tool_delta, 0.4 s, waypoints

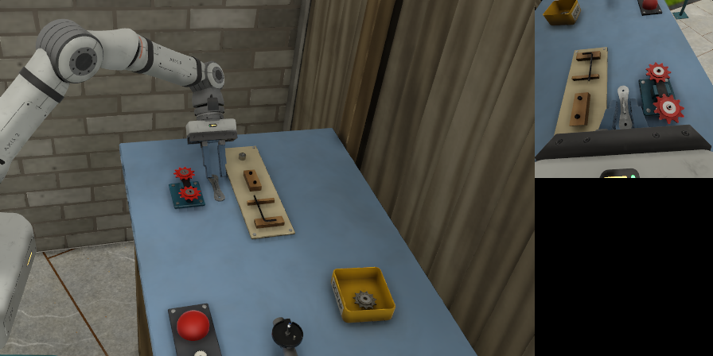R -27 872 1121, 19 72 -67, -96 0 -27, 22. Camera 910, 7 61 79, 99 -11 0

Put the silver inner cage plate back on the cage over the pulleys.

R495499521501500499492
